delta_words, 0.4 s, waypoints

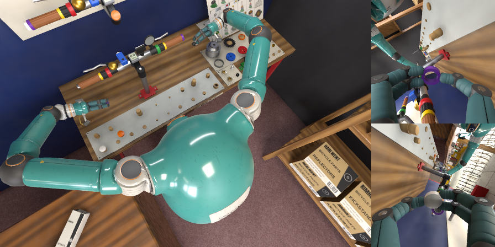R 64 773 741, -77 21 -60, 9 -90 -43, 22, tips 0 -22 129, 12 18 130, -12 17 130. L -349 820 410, 85 33 42, -49 79 36, 25, tips 0 20 129, 12 -23 130, -12 -23 131. Base. Camera 932, 3 94 35, 100 -3 0

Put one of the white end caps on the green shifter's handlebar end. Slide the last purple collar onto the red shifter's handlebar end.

R left 26 up 23 away 33 tipnear 16 cw 10 tipleft 5 close 16t500511495i500489495m500494497 L left 91 up 38 away 7 tipnear 2 ccw 15 tipright 17 close 15t500486492i500513495m500513494 B500500500
